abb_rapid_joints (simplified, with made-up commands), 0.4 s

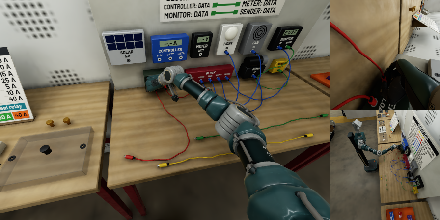R joints 67 24 -60 56 73 -45 -88, 794 -102 33, 74 -17 -65, 4 98 -21, 3, tips 18 34 107, 19 58 108, 6 45 63, -10 44 55, -21 41 50. Torso joints 656. Base. Head -12 45. Camera 133 -20 520, 69 -15 -71, -21 -98 0
MoveAbsJ [67.1,24.0,-59.9,55.8,73.2,-45.4,-88.4], v10, fine, tool0;
g_MoveTo 2.7;
Set_thumb [17.6,33.8,106.7];
Set_index [18.8,57.7,107.6];
Set_middle [6.3,45.3,62.6];
Set_ring [-9.8,43.6,55.4];
Set_little [-21.3,41.4,50.1];
Set_torso [656.0];
Set_base [0.0,0.0,0.0];
Set_head [-12.0,44.9];

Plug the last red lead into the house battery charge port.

MoveAbsJ [66.3,26.0,-61.4,58.7,73.3,-41.2,-88.8], v30, fine, tool0;
g_MoveTo 0.0;
Set_thumb [20.5,52.9,94.6];
Set_index [22.8,39.8,95.7];
Set_middle [6.3,45.3,62.7];
Set_ring [-10.2,43.4,55.6];
Set_little [-21.7,42.2,50.3];
